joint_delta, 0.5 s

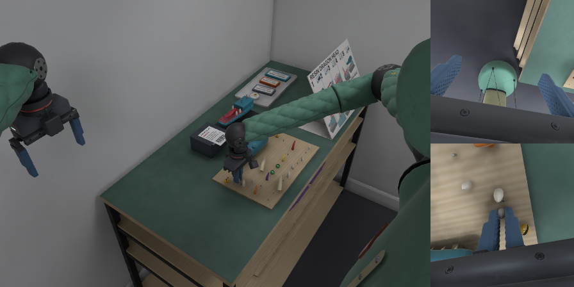R joints 55 65 -81 105 68 -72 47, 667 -424 29, 0 0 -100, 7 100 0, 9. L joints 101 37 -88 100 100 -97 63, 783 115 498, 0 0 -100, 0 -100 0, 110. Torso joints 769. Base. Camera 153 374 1007, 46 -60 -65, -81 -58 -4

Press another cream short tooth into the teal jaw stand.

R552519521453562462419491 L500500500499500500500500 B500500500
